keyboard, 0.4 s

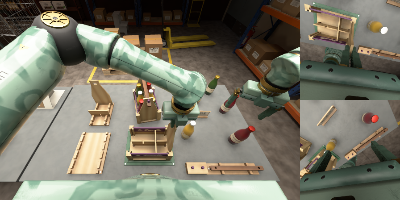R 377 384 253, 0 100 -1, 88 0 -48, 110. L 97 415 207, -1 100 0, 100 1 0, 5. Base. Head 0 52. Camera 693, 0 78 62, 100 0 0

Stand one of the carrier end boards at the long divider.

L> f42 s1 x5
